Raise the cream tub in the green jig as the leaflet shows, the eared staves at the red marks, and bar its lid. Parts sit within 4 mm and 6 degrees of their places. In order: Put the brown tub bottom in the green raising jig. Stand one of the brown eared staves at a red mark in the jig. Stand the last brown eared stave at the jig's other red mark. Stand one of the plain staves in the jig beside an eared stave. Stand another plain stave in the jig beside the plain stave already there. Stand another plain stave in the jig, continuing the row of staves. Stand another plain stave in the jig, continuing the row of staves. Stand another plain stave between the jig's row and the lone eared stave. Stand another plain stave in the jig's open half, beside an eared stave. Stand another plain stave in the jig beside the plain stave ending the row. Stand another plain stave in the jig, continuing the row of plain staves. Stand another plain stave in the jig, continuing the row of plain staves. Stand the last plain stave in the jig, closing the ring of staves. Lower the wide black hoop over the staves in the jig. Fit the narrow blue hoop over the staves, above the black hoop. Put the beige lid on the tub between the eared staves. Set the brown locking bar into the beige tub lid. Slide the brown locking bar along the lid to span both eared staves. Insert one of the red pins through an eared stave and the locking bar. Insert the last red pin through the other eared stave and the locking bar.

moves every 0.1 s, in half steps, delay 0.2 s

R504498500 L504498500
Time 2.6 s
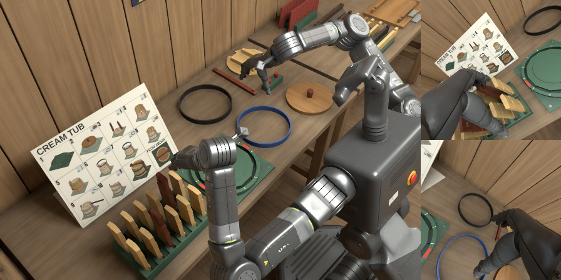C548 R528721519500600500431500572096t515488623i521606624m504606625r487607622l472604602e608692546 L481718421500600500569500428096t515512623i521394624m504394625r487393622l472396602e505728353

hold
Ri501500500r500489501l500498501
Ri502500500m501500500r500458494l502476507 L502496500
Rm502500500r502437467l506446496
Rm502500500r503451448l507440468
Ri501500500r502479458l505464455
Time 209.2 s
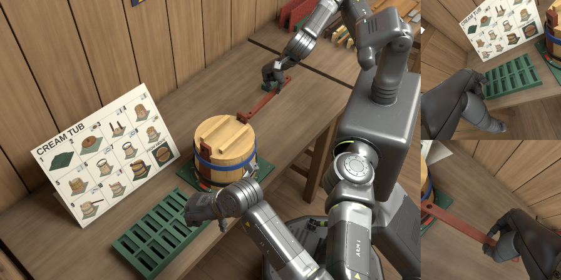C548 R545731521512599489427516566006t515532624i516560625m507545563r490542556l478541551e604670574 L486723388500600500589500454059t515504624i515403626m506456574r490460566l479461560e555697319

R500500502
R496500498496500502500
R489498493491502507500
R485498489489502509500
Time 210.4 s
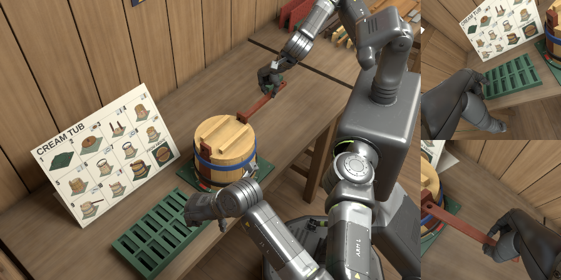C548 R540731517508598483426518565006t515532624i516560625m507545563r490542556l478541551e601670573 L486723388500600500589500454059t515504624i515403626m506456574r490460566l479461560e555697319

R482498484t501515495r500501500l500501500
R464498463t501516495i503485495
R453500448
R451500448
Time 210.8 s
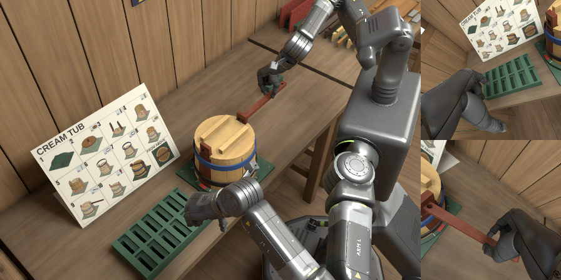C548 R539731515508598483426517566006t515532624i516560625m507545563r490543556l478542551e600670573 L487723388500600500589500454059t515504624i515403626m506456574r490460566l479461560e555697319

R453500448
R455498448i502483494e436484456
R455496448
R453496448
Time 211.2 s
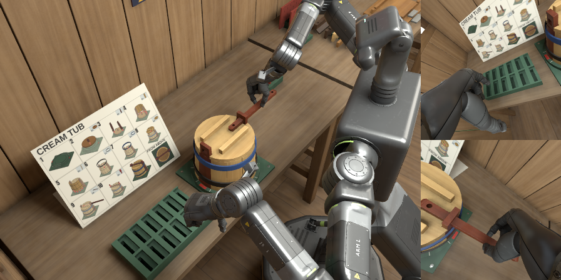C548 R529731504509598483427518566005t515532624i517560626m507545563r490543556l478542551e585668565 L486723388500600500589500454059t515504624i515403626m506456574r490460566l479461560e555697319

R453498450
R460500455t501511497i502487496
R475500470t500504499i500496499
R491498489t500499500i500501500
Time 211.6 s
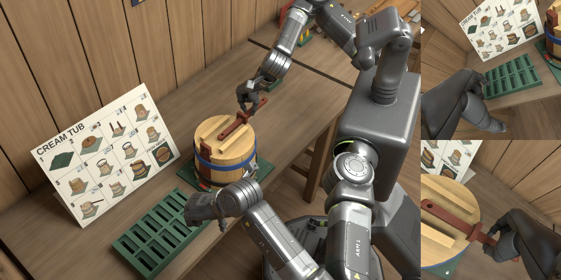C548 R520731494509598483427518566005t515532624i516560626m507545563r490543556l478542551e573666556 L486723388500600500589500454059t515504624i515403626m506456574r490460566l479461560e555697319

Rt500499500i500501500
Rt500498500i500501500
Rt500498500i500502500
Rt500494500i500507499m500500502r500499501l500499501
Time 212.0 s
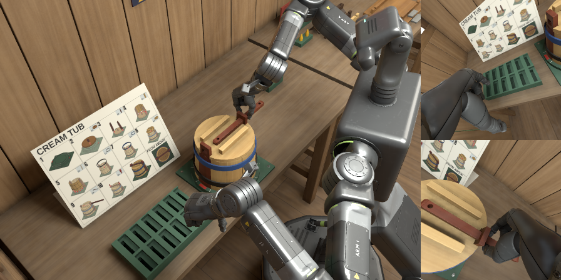C548 R518730492508598483427518566008t515531624i516562626m507545563r490543556l478542551e569666553 L486723388500600500589500454059t515504624i515403626m506456574r490460566l479461560e555697319

R500500502t500493500i499508499r500500503l500500503
Rm500498507r500498506l500499504
Rm500498508r500499503l501498506
R500494502m500499507r500497504l501498504
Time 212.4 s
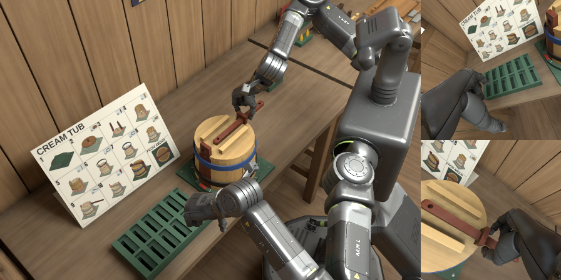C548 R518731492508598483426517565018t515524624i515570625m507545565r490542558l478542553e569666553 L486723388500600500589500454059t515504624i515403626m506456574r490460566l479461560e555697319

R502474504m499501504r500498503l500500502
R502450502m500500502r500499503l500500501
R491442489504500504500m500500502
R477448472511500507500r500501502l501499502e482460457
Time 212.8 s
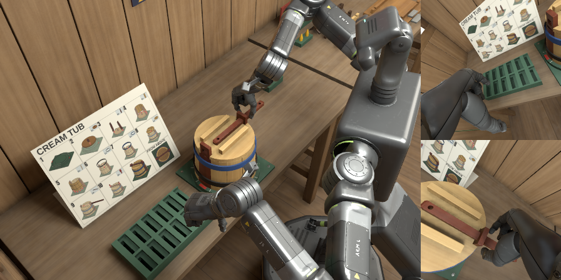C548 R518728492508598483427518566019t515523624i515571625m506543573r490539564l478540558e570665553 L486723388500600500589500454059t515504624i515403626m506456574r490460566l479461560e555697319

R459468450517500509500l501500501e457464428
R448486434519500510500l501499501e445470407
R443502431521500512500
R448510438519500512500
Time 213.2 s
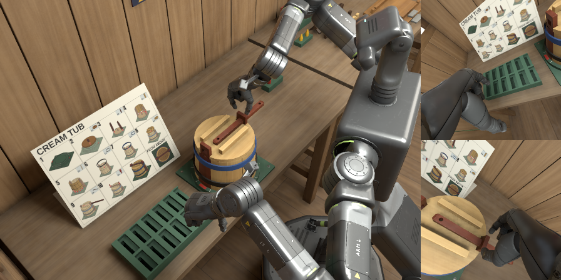C548 R513720486504599490426510567019t515523624i515571625m507543574r490540566l479540559e567659546 L486723388500600500589500454059t515504624i515403626m506456574r490460566l479461560e555697319

R468528459513500509500
R484542481
R496552496
R500550502
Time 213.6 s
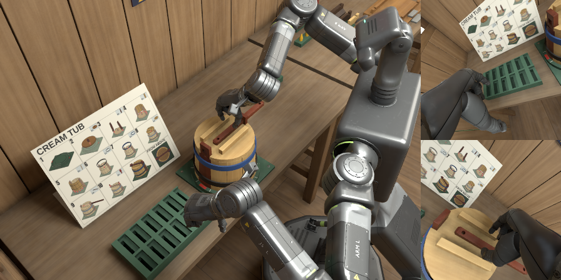C548 R504723475498600502426497567019t515523624i515571625m506543574r490540566l479539560e557657529 L486723388500600500589500454059t515504624i515403626m506456574r490460566l479461560e555697319

R502534502
R502516500t500497501
R502508500500500500500t500498501i500501501
Rt500501501i500499501
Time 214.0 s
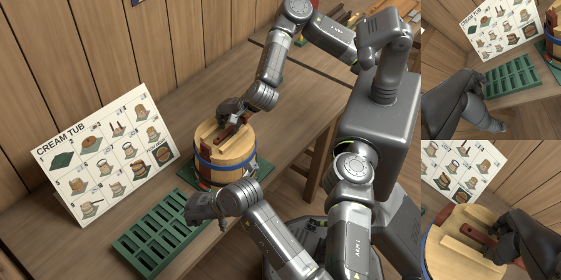C548 R504730475497600502426497567013t515527623i515568624m507543574r490540566l479539560e554662528 L486723388500600500589500454059t515504624i515403626m506456574r490460566l479461560e555697319

Rt500502501i500498501
Rt500502501i500497501
Rt500503500i500496500
Rt500504500i500494500
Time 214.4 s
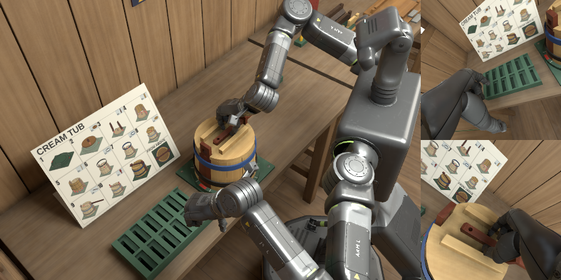C548 R503731475497600502426496567009t515530624i515566625m507543574r490540566l479539560e554662528 L486723388500600500589500454059t515504624i515403626m506456574r490460566l479461560e555697319

Rt500504500i501494500
Rt500502499i500497499
Rt500508497i501491496m500500498r500500498l500501498
Rt501514495i502485494m500500497r500500497l501500497
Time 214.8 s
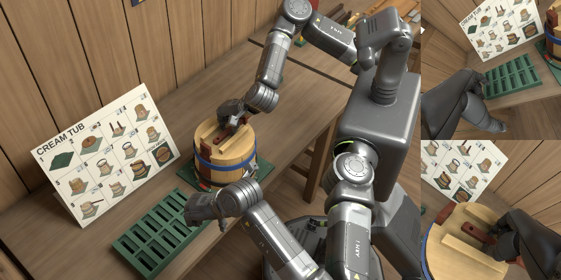C548 R504731475497600502426497567005t515532625i516562626m506543574r490540566l479539560e554662528 L486723388500600500589500454059t515504624i515403626m506456574r490460566l479461560e555697319

R498498500t502517494i503484494m500500497r500500497l501500497
R489498489m500500497r500500497l501500497e489514487
R480498478m500500497r500500497e480526476
R482498480t501515495m500500497r500500497l500500498e482526482
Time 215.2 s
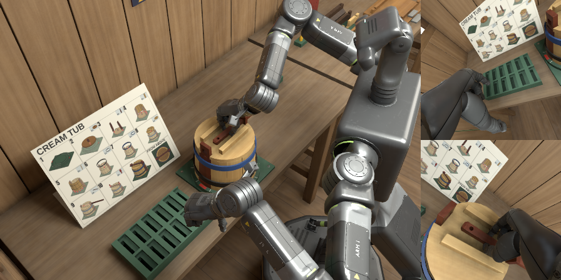C548 R503731475497600502426497567004t515533624i516561625m507543572r490540563l479539557e554662528 L486723388500600500589500454059t515504624i515403626m506456574r490460566l479461560e555697319

Rm500500497r500500497l500500498e491512489
hold
R500498504m500500497r500501498l500501498
hold
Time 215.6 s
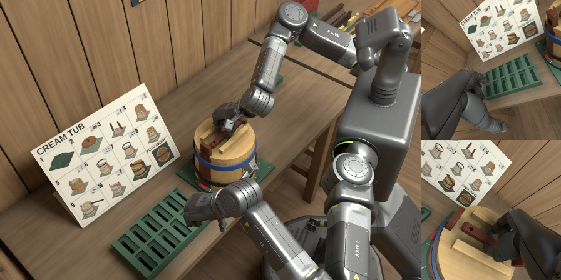C548 R500731471497600502426497567004t515533624i516561625m507544568r490540559l479539554e551666525 L486723388500600500589500454059t515504624i515403626m506456574r490460566l479461560e555697319

R498500498t502515495m500500497r500501498l500501498
R491500493498502496500e491514489
R489500489e487524487
R489500489m500501499r499502499l500501499e487528491
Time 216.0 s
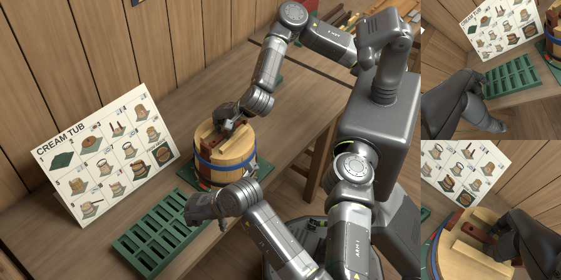C548 R500731471497600502426497567004t515533624i516561625m507544564r490541557l478541552e551666525 L486723388500600500589500454059t515504624i515403626m506456574r490460566l479461560e555697319

R489500489e489522489
R489500491e489522487
R493498493e491518489
R498498496
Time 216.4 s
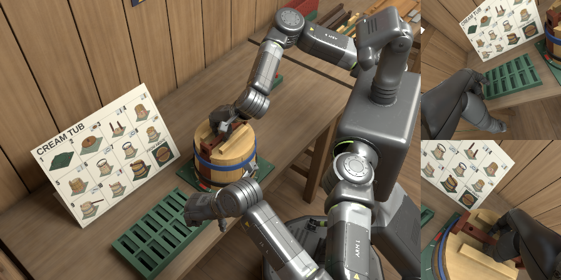C548 R498731468499600501426499568004t516533624i516561625m507544563r490542556l478542551e549670523 L486723388500600500589500454059t515504624i515403626m506456574r490460566l479461560e555697319

hold
hold
hold
R489498489
R478498476
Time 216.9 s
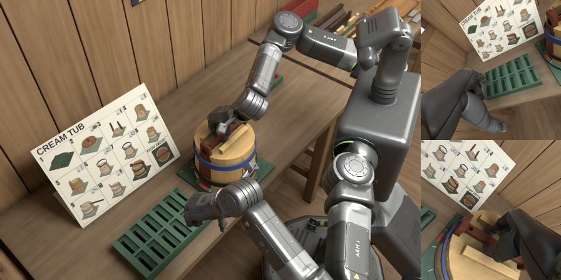C548 R497731468499600501426499568004t516533624i516561625m507545563r490542556l478542551e548673522 L486723388500600500589500454059t515504624i515403626m506456574r490460566l479461560e555697319

R471498467
R473498470e484516459
R482498482
hold
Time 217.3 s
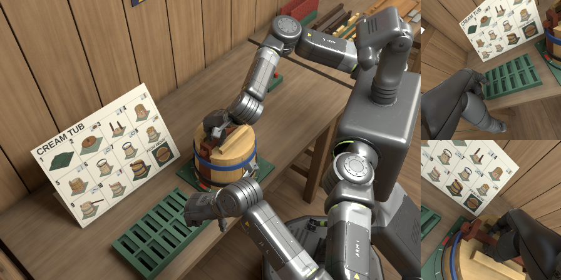C548 R493731463499600501426499568004t516533624i516561625m507545563r490542556l478542551e547674518 L486723388500600500589500454059t515504624i515403626m506456574r490460566l479461560e555697319

hold
R502498502
hold
Rt501508498i501492498
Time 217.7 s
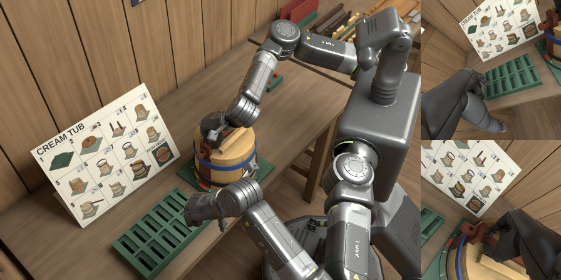C548 R491731461499600501426499568004t516533624i516561625m507545563r490542556l478542551e546675515 L486723388500600500589500454059t515504624i515403626m506456574r490460566l479461560e555697319

Rt501500500i500499500
Rt500499500i500501500
Rt500498500i500501500
Rt500498500i500502500
Rt500498500i500503500
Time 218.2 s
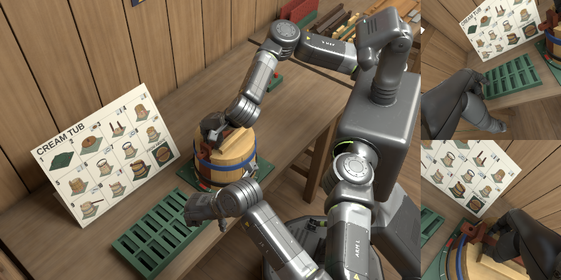C548 R491731461499600501426499568007t516531624i516562625m507545563r490542556l478542551e546675515 L486723388500600500589500454059t515504624i515403626m506456574r490460566l479461560e555697319

Rt500493500i500508500m500500502r500500503l500499503
Rt500493500i499510500m500500506r500499504
Rt500491500i499512500r501497504l501498506
Rt499490501i498513500m499500506r500499505l500500503
Rt499489502i498512501m499500502r500499504l500500503
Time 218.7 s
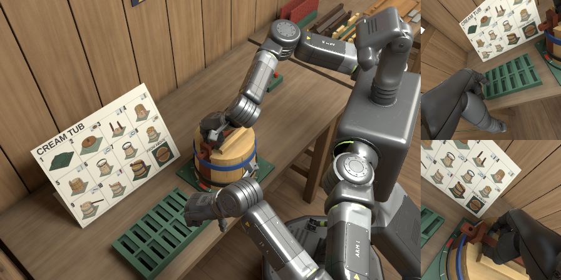C548 R491731461499600501426498568010t516529623i516565624m507544567r490542559l478541554e546675515 L486723388500600500589500454059t515504624i515403626m506456574r490460566l479461560e555697319

Rt499488502i498513502m500500502r500500504
R500486504t499486502i498514502m500500502l501500502
R500454504t499485502i498514502r500500502
R504430520t500497501i500504501m500499503l501499502
